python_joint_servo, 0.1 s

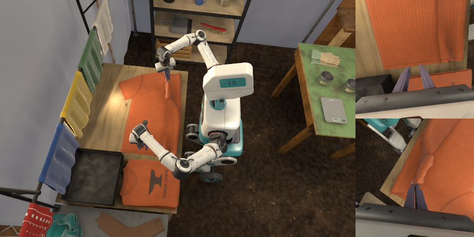R joints 126 53 -107 103 -61 103 -69, 396 -271 927, -13 0 -99, 88 46 -11, 4. L joints 127 41 -121 90 -63 86 -48, 491 252 889, 0 0 -100, -100 -2 0, 33. Torso joints 198. Base. Camera 306 747 2304, -1 -46 -89, -99 -9 6
right.servo_j([2.196, 0.930, -1.861, 1.791, -1.070, 1.792, -1.197])
right.gripper.move(0.004)
left.servo_j([2.212, 0.723, -2.105, 1.578, -1.107, 1.501, -0.845])
left.gripper.move(0.033)
torso.move(0.198)
base.move(0.000, 0.000, 0.000)

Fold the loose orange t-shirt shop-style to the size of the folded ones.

right.servo_j([2.138, 0.914, -1.874, 1.764, -1.117, 1.748, -1.240])
right.gripper.move(0.006)
